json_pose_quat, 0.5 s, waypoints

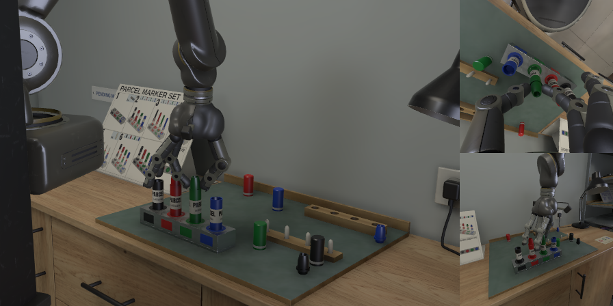R 431 -146 145, 12 7 -99, -9 99 6, 19, tips 0 -22 174, 30 94 177, 0 20 177, -30 94 176. Base. Camera -653 -564 480, 93 29 -23, 31 -95 2
{"arm": {"position": [0.431, -0.146, 0.145], "rotation": [0.062, -0.044, 0.997, 0.033], "gripper": 0.019, "thumb": [0.000, -0.022, 0.174], "index": [0.030, 0.094, 0.177], "middle": [0.000, 0.020, 0.177], "ring": [-0.030, 0.094, 0.176]}, "base": [0.000, 0.000, 0.000]}

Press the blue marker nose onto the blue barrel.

{"arm": {"position": [0.442, -0.180, 0.201], "rotation": [0.056, -0.040, 0.997, 0.029], "gripper": 0.040, "thumb": [0.000, -0.033, 0.176], "index": [0.030, 0.121, 0.160], "middle": [0.000, 0.030, 0.178], "ring": [-0.030, 0.122, 0.159]}}
